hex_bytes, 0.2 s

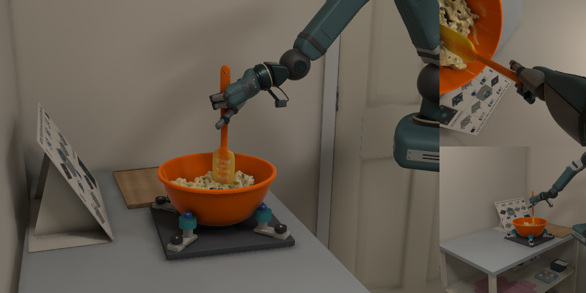R -36 300 1376, -86 32 39, -38 10 -92, 0, tips 63 96 79, 23 47 57, 6 45 53. Base. Camera 606, 0 28 96, 100 0 0

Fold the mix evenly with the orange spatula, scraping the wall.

800800800800800800FFF800800800800800800800800800800800800
